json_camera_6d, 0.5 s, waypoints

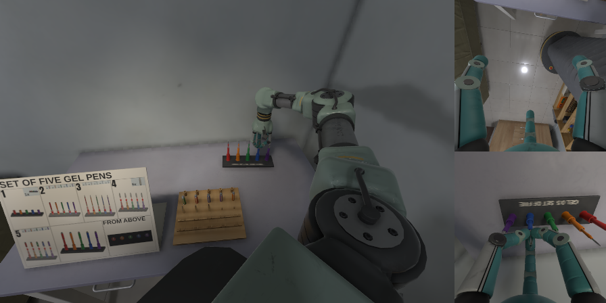R 155 -33 864, 0 74 68, -85 -35 39, 3, tips 0 -9 146, 8 4 146, -9 5 146. L -427 245 174, -1 74 67, 71 -47 52, 142, tips 0 82 147, 71 -41 147, -71 -41 147. Base. Head -45 42. Camera 669, 0 -74 -67
{"right": {"position": [0.155, -0.033, 0.864], "rotation": [-0.524, 0.575, -0.629, -0.852, -0.354, 0.386], "gripper": 0.003, "thumb": [0.000, -0.009, 0.146], "index": [0.008, 0.004, 0.146], "middle": [-0.009, 0.005, 0.146]}, "left": {"position": [-0.427, 0.245, 0.174], "rotation": [-0.702, -0.481, 0.525, 0.712, -0.467, 0.525], "gripper": 0.142, "thumb": [0.000, 0.082, 0.147], "index": [0.071, -0.041, 0.147], "middle": [-0.071, -0.041, 0.147]}, "base": [0.000, 0.000, 0.000], "head": [-0.783, 0.734]}

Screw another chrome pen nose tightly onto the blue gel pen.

{"right": {"position": [0.154, -0.031, 0.866], "rotation": [-0.979, -0.135, 0.153, 0.203, -0.658, 0.725], "gripper": 0.000, "thumb": [0.000, 0.005, 0.138], "index": [-0.008, -0.004, 0.136], "middle": [0.008, -0.005, 0.135]}, "left": {"position": [-0.427, 0.245, 0.174], "rotation": [-0.702, -0.480, 0.526, 0.712, -0.467, 0.525], "gripper": 0.142, "thumb": [0.000, 0.082, 0.147], "index": [0.071, -0.041, 0.147], "middle": [-0.071, -0.041, 0.147]}, "base": [0.000, 0.000, 0.000], "head": [-0.783, 0.734]}
